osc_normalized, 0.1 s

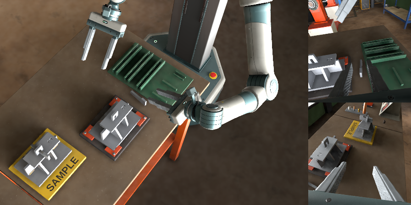R 633 -63 176, 71 11 -69, 16 -99 0, 72. L 590 184 115, -9 -86 -51, -100 9 2, 38. Camera 1288 521 1477, -43 -21 -88, -56 83 8

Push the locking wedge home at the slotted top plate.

[-0.002, -0.002, 0.001, 0.000, 0.000, 0.000, -0.12, 0.002, -0.030, -0.040, 0.018, -0.009, -0.025, 0.40]
